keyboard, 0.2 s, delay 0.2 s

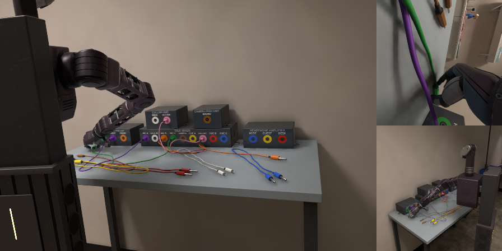R -488 351 1467, -9 63 77, -99 0 -12, 15, tips 13 20 105, 13 59 105, 6 37 62, -8 33 55, -18 33 50. Base. Camera 363, -2 19 98, 100 8 0

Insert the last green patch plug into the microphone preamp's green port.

> x10 index 0 3 0
